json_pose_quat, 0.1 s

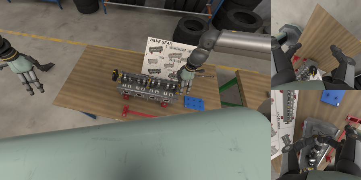R 427 -345 187, -1 0 -100, -100 0 1, 7, tips 0 -13 129, 23 83 143, 0 11 131, -23 84 142. L 490 452 315, 0 1 -100, 99 16 0, 83, tips 0 52 145, 23 -102 130, 0 -49 146, -23 -102 129. Base. Camera 116 -7 783, 44 -6 -90, -13 -99 0
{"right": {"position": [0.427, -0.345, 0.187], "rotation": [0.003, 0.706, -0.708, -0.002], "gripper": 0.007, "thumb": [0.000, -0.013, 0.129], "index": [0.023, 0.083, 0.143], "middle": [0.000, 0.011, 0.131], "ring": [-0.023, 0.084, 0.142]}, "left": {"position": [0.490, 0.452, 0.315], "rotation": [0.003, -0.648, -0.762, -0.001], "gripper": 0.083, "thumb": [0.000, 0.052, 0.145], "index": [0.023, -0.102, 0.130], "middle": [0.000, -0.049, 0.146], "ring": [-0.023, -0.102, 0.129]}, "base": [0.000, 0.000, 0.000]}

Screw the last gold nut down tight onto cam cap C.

{"right": {"position": [0.427, -0.346, 0.187], "rotation": [0.004, 0.696, -0.718, -0.002], "gripper": 0.000, "thumb": [0.000, 0.007, 0.113], "index": [0.023, 0.081, 0.144], "middle": [0.000, -0.021, 0.103], "ring": [-0.023, 0.082, 0.143]}, "left": {"gripper": 0.084, "ring": [-0.023, -0.102, 0.130]}}
